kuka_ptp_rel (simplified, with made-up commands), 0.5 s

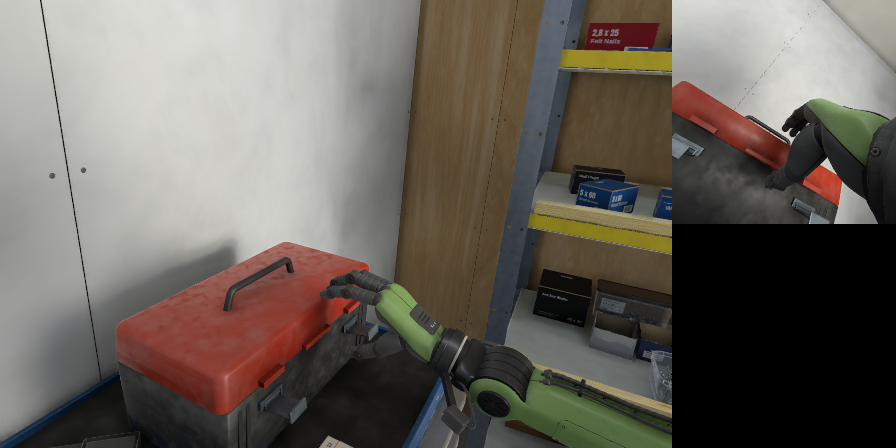R joints -3 12 99 7 12, 587 -208 147, 91 6 -40, 40 2 92, 75, tips 15 2 125, 21 92 126, 4 91 126, -13 92 122. Torso joints 879. Camera 304 267 489, 50 -80 -33, -84 -55 4

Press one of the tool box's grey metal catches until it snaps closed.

PTP_REL {A1 -0.26, A2 3.76, A3 -10.17, A4 11.92, A5 3.58}
GRIP(54.7)
SET_thumb({thumb_x 0.0, thumb_y 10.4, thumb_z 0.1})
SET_index({index_x 0.0, index_y -11.2, index_z 0.0})
SET_middle({middle_x 0.0, middle_y -10.9, middle_z 0.2})
SET_ring({ring_x 0.0, ring_y -11.2, ring_z 0.0})
